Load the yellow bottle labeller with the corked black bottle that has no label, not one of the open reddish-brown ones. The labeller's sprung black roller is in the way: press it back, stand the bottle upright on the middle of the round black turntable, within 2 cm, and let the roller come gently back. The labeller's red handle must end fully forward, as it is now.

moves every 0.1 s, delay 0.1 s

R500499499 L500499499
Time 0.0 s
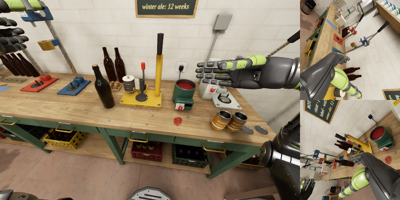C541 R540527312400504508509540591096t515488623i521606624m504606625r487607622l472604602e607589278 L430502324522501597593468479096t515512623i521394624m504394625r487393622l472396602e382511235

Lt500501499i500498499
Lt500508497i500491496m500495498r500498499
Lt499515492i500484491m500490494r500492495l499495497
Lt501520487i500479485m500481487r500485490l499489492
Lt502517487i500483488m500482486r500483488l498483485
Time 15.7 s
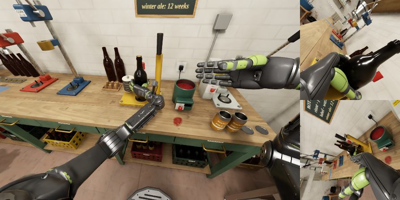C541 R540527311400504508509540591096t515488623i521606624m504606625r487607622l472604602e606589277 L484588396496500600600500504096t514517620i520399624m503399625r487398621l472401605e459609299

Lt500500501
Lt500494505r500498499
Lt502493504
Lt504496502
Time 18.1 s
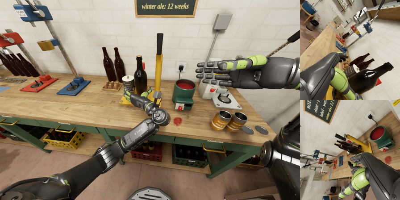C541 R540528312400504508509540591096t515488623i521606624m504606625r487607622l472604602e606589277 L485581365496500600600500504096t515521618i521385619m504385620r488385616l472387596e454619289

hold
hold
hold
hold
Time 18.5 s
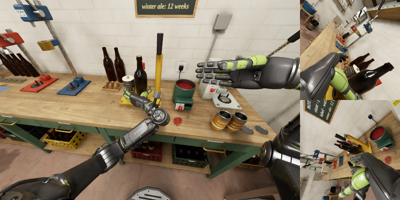C541 R540528312400504508509540591096t515488623i521606624m504606625r487607622l472604602e606589277 L485581365496500600600500504096t515521618i521385619m504385620r488385616l472387596e454619289

hold
hold
hold
hold
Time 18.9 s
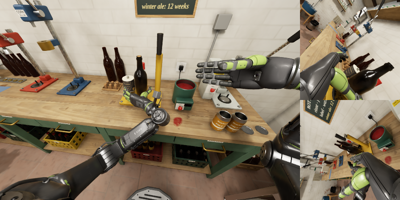C541 R540528312400504508509540591096t515488623i521606624m504606625r487607622l472604602e606589277 L485581365496500600600500504096t515521618i521385619m504385620r488385616l472387596e454619289

hold
hold
hold
hold
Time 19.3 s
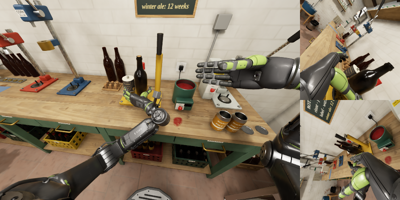C541 R540528312400504508509540591096t515488623i521606624m504606625r487607622l472604602e606589277 L485581365496500600600500504096t515521618i521385619m504385620r488385616l472387596e454619289

hold
hold
hold
hold
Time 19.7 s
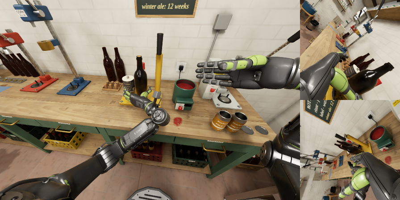C541 R540528312400504508509540591096t515488623i521606624m504606625r487607622l472604602e606589277 L485581365496500600600500504096t515521618i521385619m504385620r488385616l472387596e454619289

done
